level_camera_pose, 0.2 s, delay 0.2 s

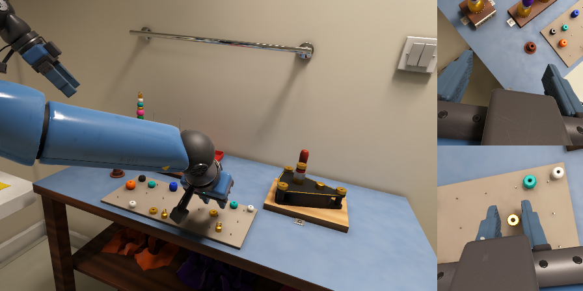R 26 348 554, 23 76 60, 93 0 -36, 30. L -390 160 759, 60 77 23, 36 0 -93, 94. Camera 399, 3 36 93, 100 -10 0
R506587388523576560593500464030 L402540440560577523536500407094

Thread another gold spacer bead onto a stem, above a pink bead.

R506593389523577560593500464030 L403540440
